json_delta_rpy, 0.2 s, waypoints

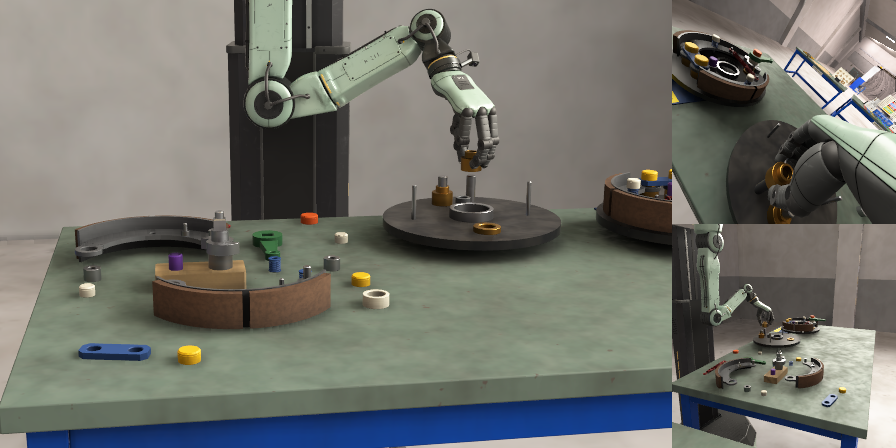R 172 372 951, 1 0 -100, 86 51 1, 31, tips 19 29 149, 31 79 150, 8 79 150, -14 51 68. Base. Camera 2167 189 1349, -97 -4 -26, -4 100 0

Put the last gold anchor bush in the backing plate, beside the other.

{"arm": {"position": {"x": -1.0, "y": 0.1, "z": -3.2}, "rotation": {"roll": -0.1, "pitch": 0.6, "yaw": 0.1}, "grip": 0.14, "thumb": {"thumb_x": 1.9, "thumb_y": 23.8, "thumb_z": -6.8}, "index": {"index_x": -1.8, "index_y": -12.8, "index_z": -3.6}, "middle": {"middle_x": 0.3, "middle_y": -11.5, "middle_z": -4.2}, "ring": {"ring_x": 0.0, "ring_y": -0.8, "ring_z": 0.5}}, "base": {"forward": -0.1, "left": 0.0, "turn_left": 0.0}}
